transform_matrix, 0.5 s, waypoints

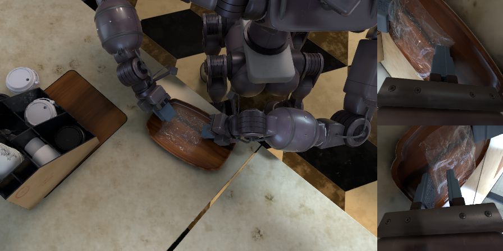R 465 -435 794, 48 55 -68, 45 52 73, 24. L 523 -315 783, -20 -62 -76, 24 72 -65, 0. Camera 901 -450 1760, -38 8 -92, 6 100 6
right matrix: -0.753 0.449 0.480 0.465 0.658 0.516 0.549 -0.435 -0.002 0.729 -0.684 0.794; gripper: 0.024
left matrix: -0.951 0.236 -0.202 0.523 0.311 0.723 -0.617 -0.315 0.001 -0.649 -0.761 0.783; gripper: 0.000

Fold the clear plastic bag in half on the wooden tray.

right matrix: -0.754 0.478 0.451 0.454 0.657 0.550 0.516 -0.450 -0.001 0.685 -0.728 0.809
left matrix: -0.951 0.237 -0.201 0.523 0.311 0.724 -0.616 -0.314 0.000 -0.648 -0.761 0.788
